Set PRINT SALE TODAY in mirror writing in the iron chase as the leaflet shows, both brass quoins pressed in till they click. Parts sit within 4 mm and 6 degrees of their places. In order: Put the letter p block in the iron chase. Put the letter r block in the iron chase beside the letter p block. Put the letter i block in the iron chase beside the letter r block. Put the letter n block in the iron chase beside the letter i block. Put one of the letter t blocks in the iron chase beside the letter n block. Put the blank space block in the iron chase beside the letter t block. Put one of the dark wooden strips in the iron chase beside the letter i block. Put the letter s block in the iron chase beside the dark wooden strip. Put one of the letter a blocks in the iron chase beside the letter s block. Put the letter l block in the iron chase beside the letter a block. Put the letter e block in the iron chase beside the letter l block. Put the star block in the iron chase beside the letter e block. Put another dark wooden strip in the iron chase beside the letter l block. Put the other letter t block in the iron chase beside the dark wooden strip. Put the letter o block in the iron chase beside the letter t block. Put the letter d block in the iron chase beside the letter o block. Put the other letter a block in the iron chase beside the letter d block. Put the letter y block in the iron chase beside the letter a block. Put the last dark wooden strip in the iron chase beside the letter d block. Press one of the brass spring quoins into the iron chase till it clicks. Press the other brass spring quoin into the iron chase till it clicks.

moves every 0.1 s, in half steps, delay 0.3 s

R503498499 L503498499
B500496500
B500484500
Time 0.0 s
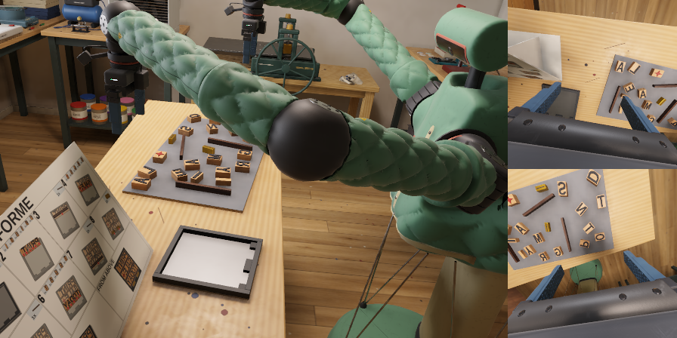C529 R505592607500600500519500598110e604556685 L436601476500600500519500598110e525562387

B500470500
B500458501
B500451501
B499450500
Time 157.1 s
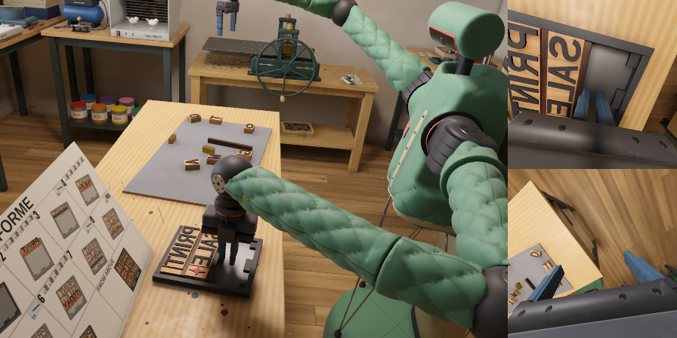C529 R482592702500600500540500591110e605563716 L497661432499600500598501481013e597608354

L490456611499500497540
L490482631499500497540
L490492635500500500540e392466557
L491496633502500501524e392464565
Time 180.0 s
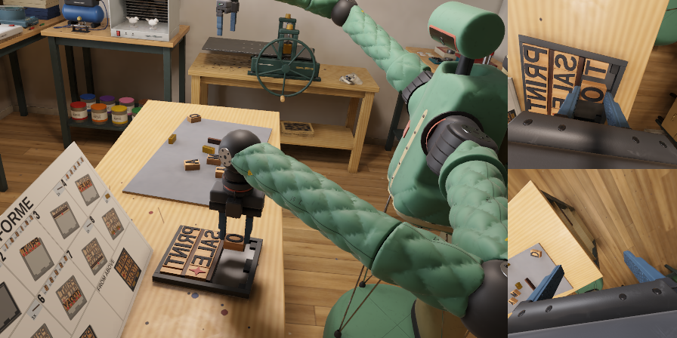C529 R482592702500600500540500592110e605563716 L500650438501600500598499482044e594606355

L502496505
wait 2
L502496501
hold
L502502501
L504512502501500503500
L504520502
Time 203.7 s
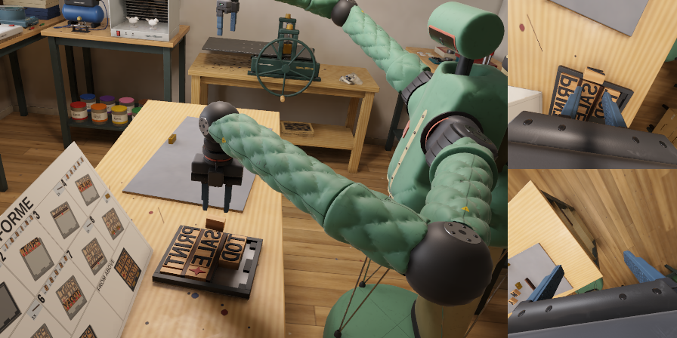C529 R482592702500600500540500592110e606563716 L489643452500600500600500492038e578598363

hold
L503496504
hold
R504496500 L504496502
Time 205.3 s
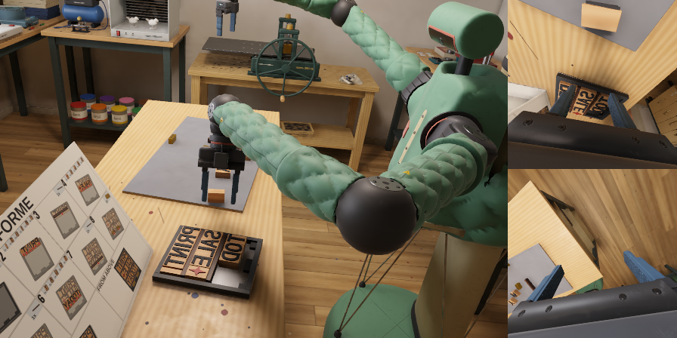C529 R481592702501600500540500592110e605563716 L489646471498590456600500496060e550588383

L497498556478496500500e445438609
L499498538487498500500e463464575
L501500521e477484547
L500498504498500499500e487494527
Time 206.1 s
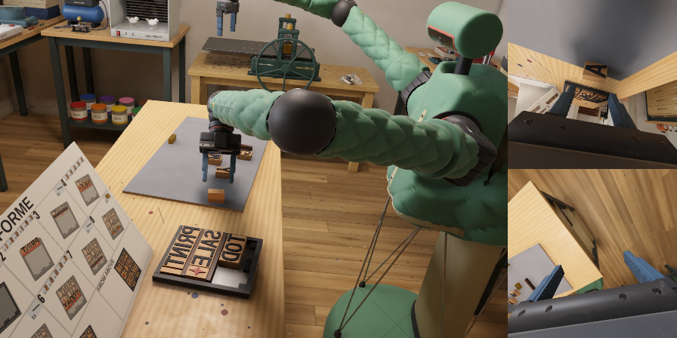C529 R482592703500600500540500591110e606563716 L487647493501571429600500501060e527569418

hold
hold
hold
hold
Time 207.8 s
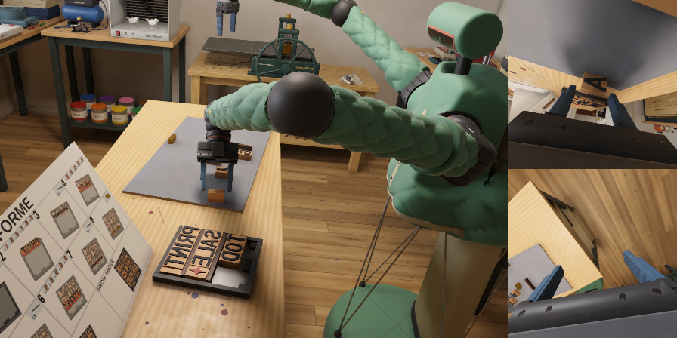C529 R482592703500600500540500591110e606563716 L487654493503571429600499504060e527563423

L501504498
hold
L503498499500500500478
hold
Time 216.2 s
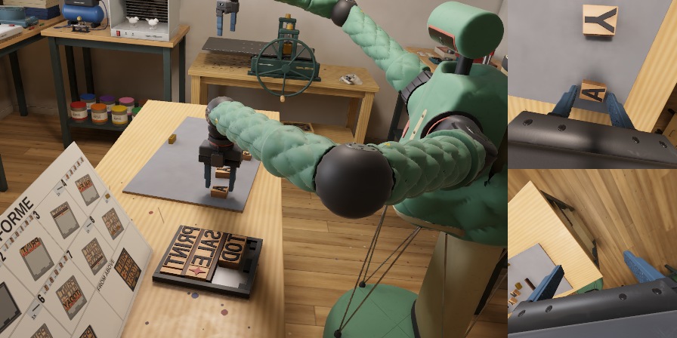C529 R482592703500600500540500591110e606563716 L488656501500600500598500481055e545580390

L503498499500500500483
hold
hold
hold
hold
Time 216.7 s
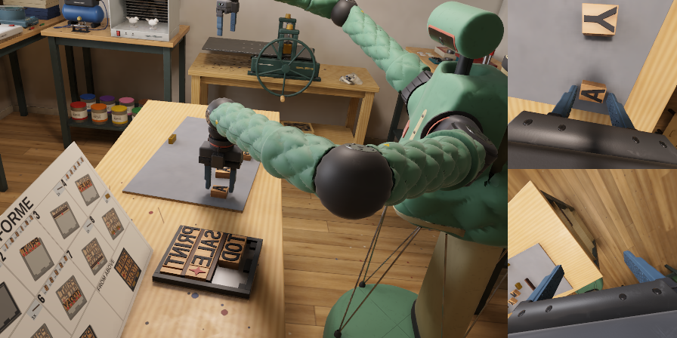C529 R482592703500600500540500591110e606563716 L489657501500600500598500481055e545580390

hold
L501498498500500500493
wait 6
L502498496
hold
hold
L503498499
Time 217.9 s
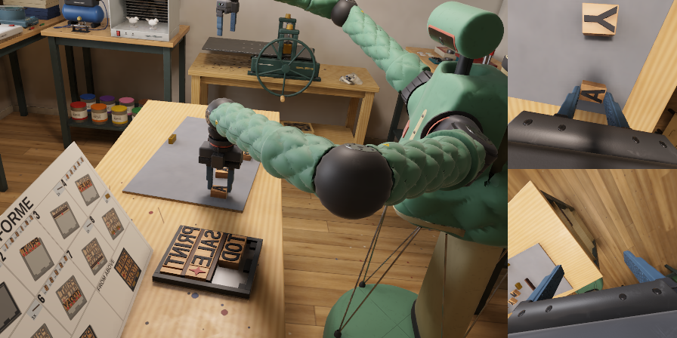C529 R482592703500600500540500591110e606563716 L488657501500600500598500481044e545580390

L503496499
L503484499
L502466496e499484506
L504442482
L506428461
L510442425
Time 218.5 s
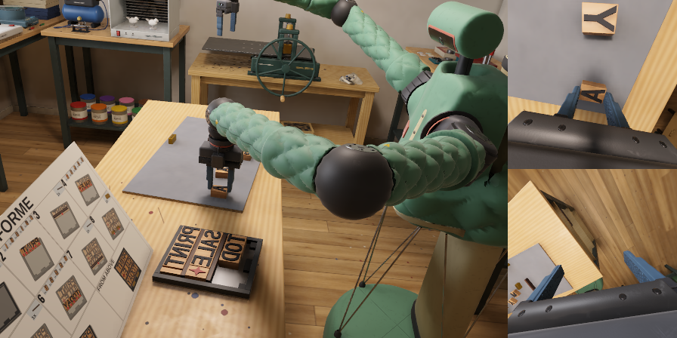C529 R482592703500600500540500591110e606563716 L489656501500600500598500481044e546580390

L512466393e564524438
L515484374e576534430
L517494375e579536434
L518498373
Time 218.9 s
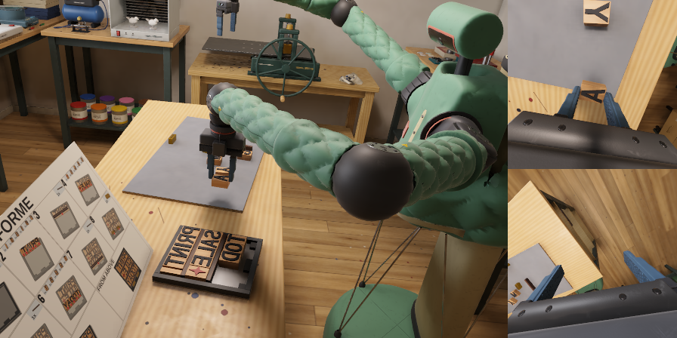C529 R482592703500600500540500592110e606563716 L489644493500600500598500481044e553578383

L516500376
L516500376
L516504376
L514512384
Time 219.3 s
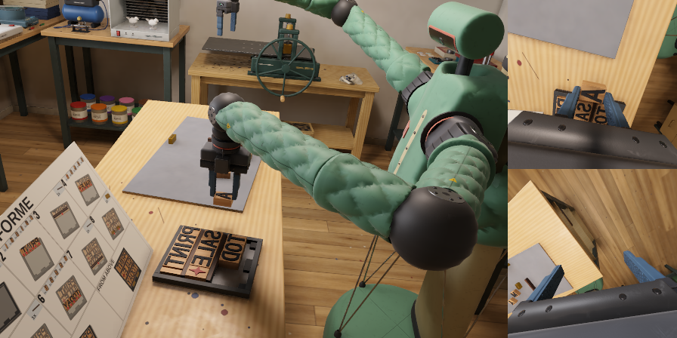C529 R482592702500600500540500591110e606563716 L492643466500600501598500481044e572587368

L514520389
L513524410
L511526432
L507520454499500502500
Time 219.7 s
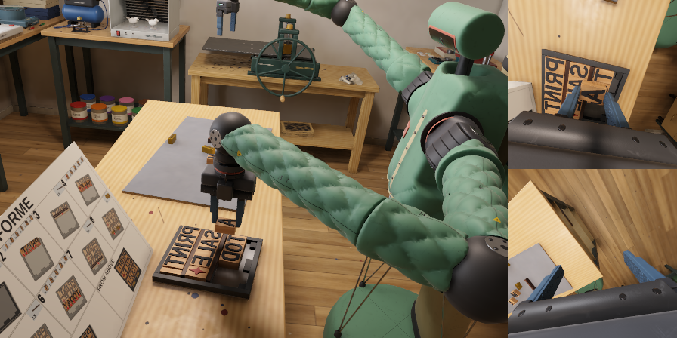C529 R482592702500600500540500591110e605563716 L495644441500600501598500481044e590599357

L504512473
L503502488
hold
L502496501
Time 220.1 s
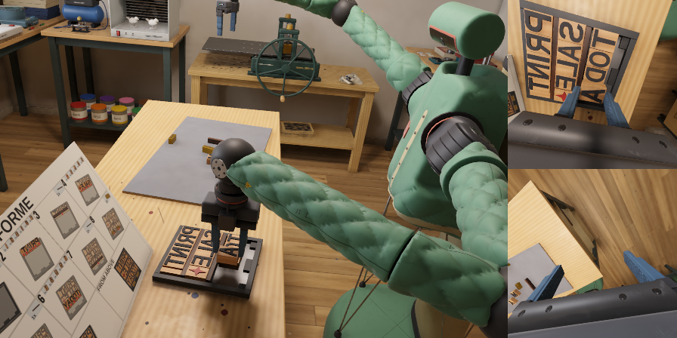C529 R482592702500600500540500591110e605563716 L497650425500600500598500481044e601606353

hold
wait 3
L502494505
hold
hold
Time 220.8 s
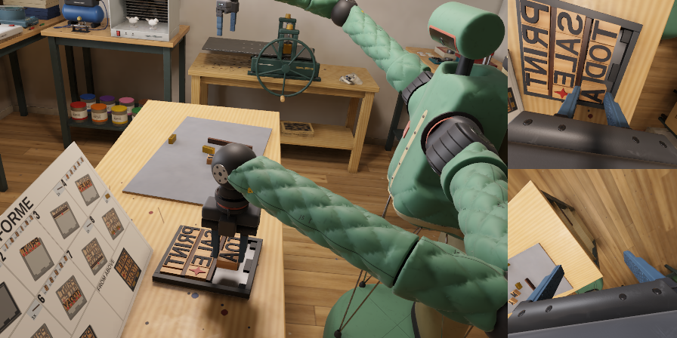C529 R481592702500600500540500592110e605563716 L497651423500600500598500481044e602607353

hold
L504506502
L504516500
L503522499
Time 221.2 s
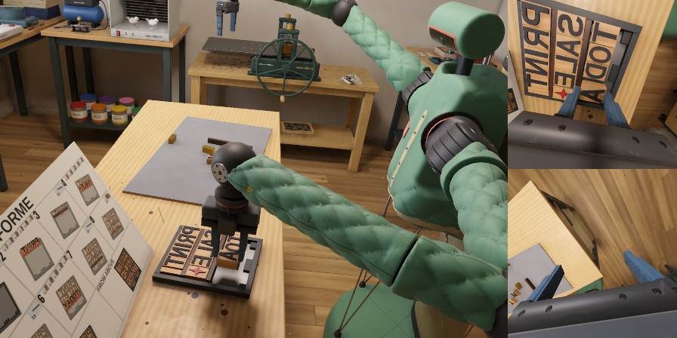C529 R482592702500600500540500591110e605563716 L497650424500600500598500481044e602607353

L502524501
L501520503
L502516505
L502508505
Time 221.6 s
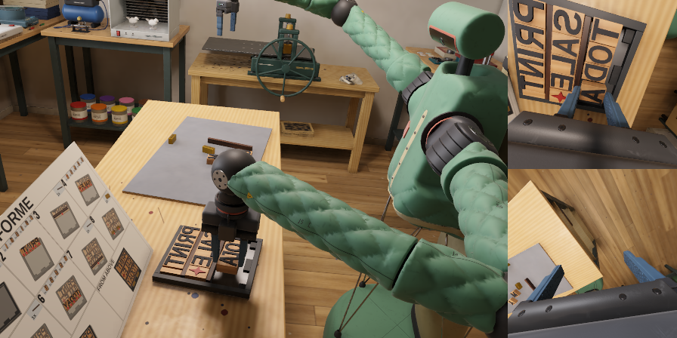C529 R482592702500600500540500591110e605563716 L497655424500600500598500481044e602608353

L502502505
L501498503
L502498501500498500510
L502498501500498500504
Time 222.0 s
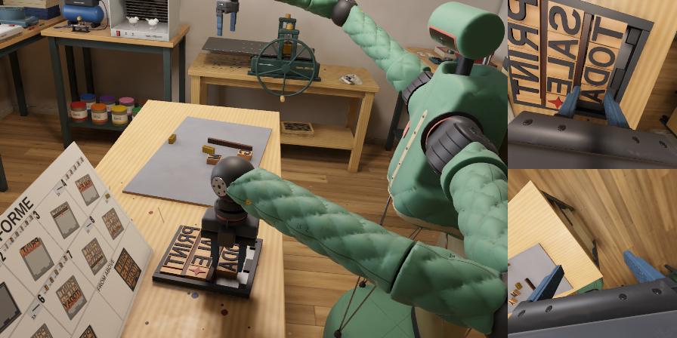C529 R482592702500600500540500591110e605563716 L497658424500600500598500481044e602608353

hold
hold
hold
hold
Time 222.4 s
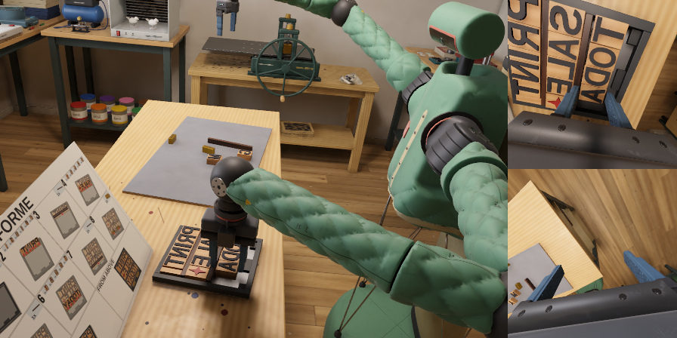C529 R482592702500600500540500591110e605563716 L497658424500600500598500482053e602608353

hold
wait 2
L502482501
L503464504
L501442521
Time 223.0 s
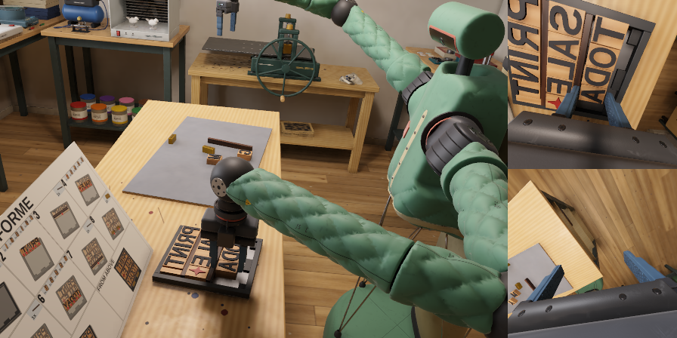C529 R482592702500600500540500591110e605563716 L497658424500600500598500482048e602608353

L500432542498498499507e459464516
L495444578498496499500e435448524
L495464606500496500500e419440534
L496486623500496500500
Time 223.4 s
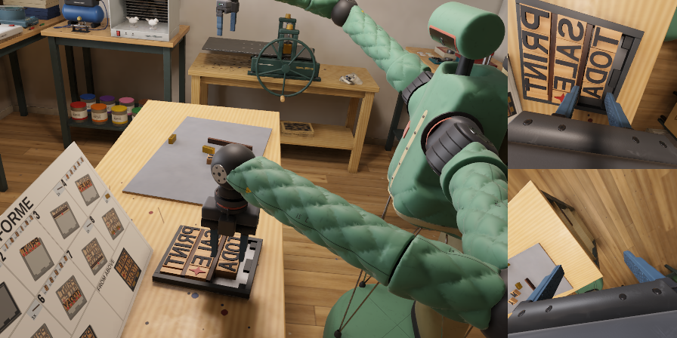C529 R482592702500600500540500591110e605563716 L497650427500600500598500482048e600607353

L493494624500494500500
L493498628500494500500
L493496628502494501500e400442563
L495496624502494501500e406444565
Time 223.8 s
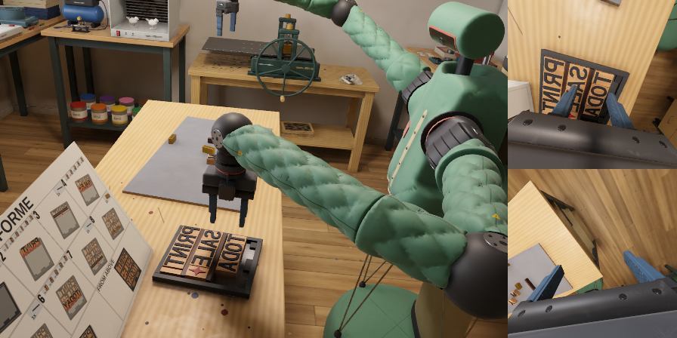C529 R481592702501600500540500591110e605563716 L495645449500600499599500486055e587596358

L496496623502492501500e404450573
L494498626500492500500e400454582
L491498627500494500500e401454590
L493500624502494501500e408460593
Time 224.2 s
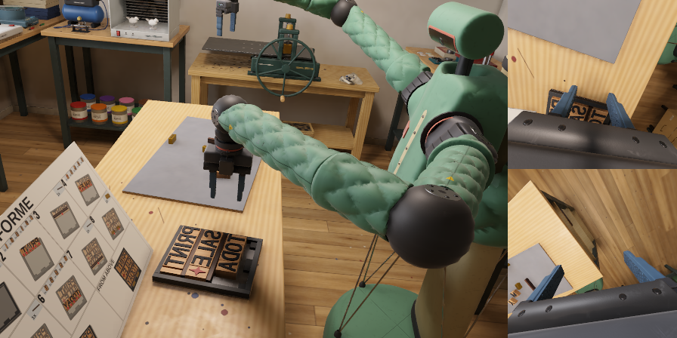C529 R481592702500600500540500592110e605563716 L494645475500600499600500490055e569585370

L494502622502494501500e411468595
L494510617e414478598
L495518606502496501500e423486594
L495524589502496501500e436496582
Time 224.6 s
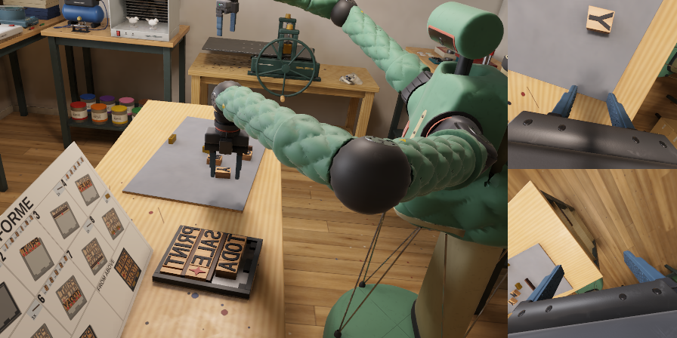C529 R481592703500600500540500592110e605563716 L492645501500600499600500496055e550575387

L496524567e450502567
L498520546502498501500
L500512527
L502504510
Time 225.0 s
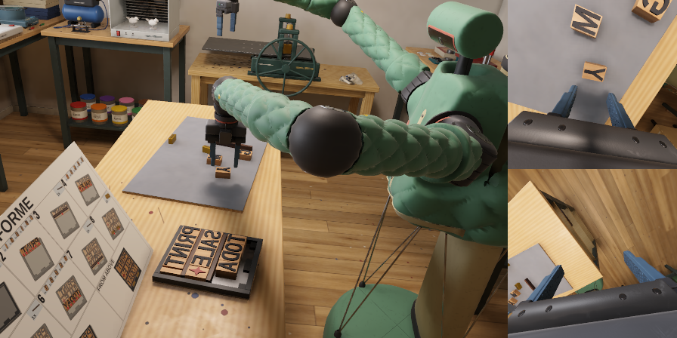C529 R482592703500600500540500591110e606563716 L490650523500600499600500498055e536571405

hold
hold
L501496498
hold
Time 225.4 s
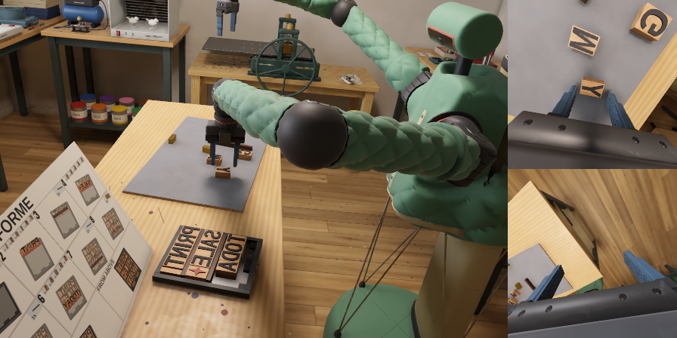C529 R482592703500600500540500591110e606563716 L490652528500600500600500499055e531571411

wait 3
L502498496
L501500494
hold
L503498495
hold
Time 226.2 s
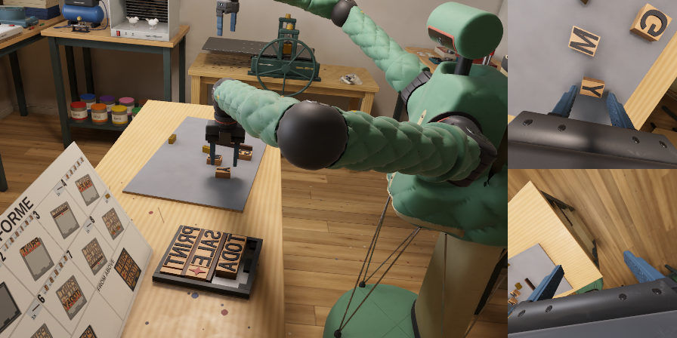C529 R482592703500600500540500591110e606563716 L490652528500600500600500499055e531571411

hold
L500502500
L501508503501498498500
L501514503
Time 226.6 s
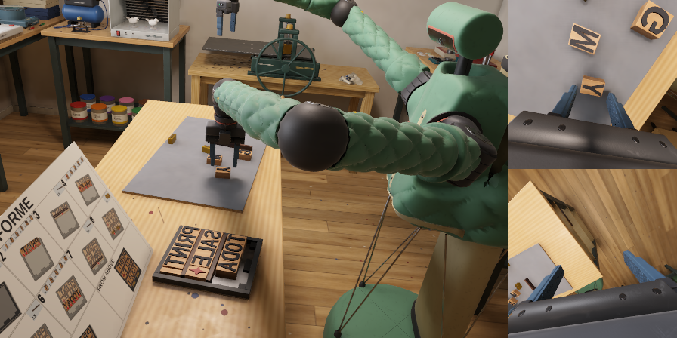C529 R482592703500600500540500591110e606563716 L490652527500600500600500499055e531572410

L502516501
L501514498
L502510496
hold
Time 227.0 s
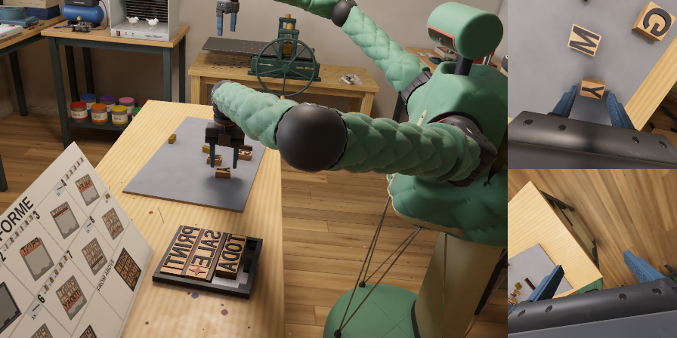C529 R482592703500600500540500591110e606563716 L490654528501600500600499500055e531573411

hold
L503498499500500500483
hold
L501498498
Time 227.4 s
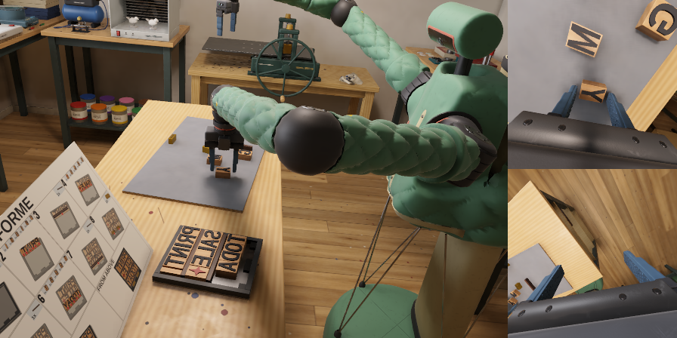C529 R482592703500600500540500591110e606563716 L490657528501600500600499500055e530574411

hold
hold
L502498496500500500493
hold
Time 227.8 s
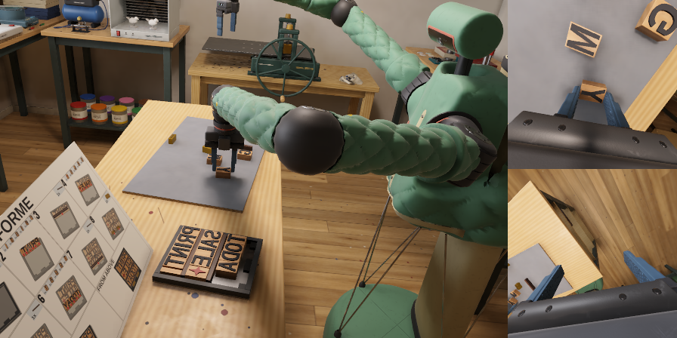C529 R482592703500600500540500591110e606563716 L490657528501600500600499500044e530574411

L503498499502500501504
hold
L501498498500500500500
hold
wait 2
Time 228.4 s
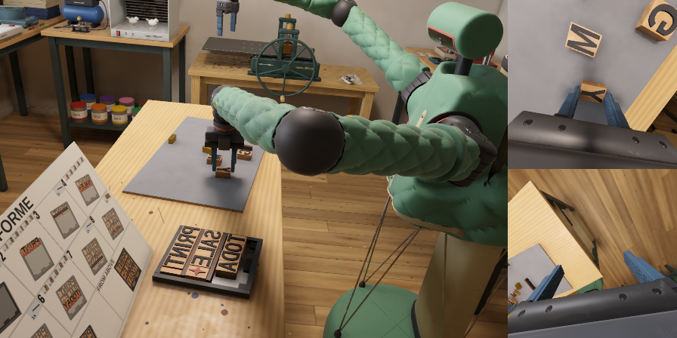C529 R482592703500600500540500591110e606563716 L490657528500600500600500500044e530574411

L504482497e496494509
L503462495500496500500e501482507
L503438479500480500500
L505432458500460500500
L505442427500444500500
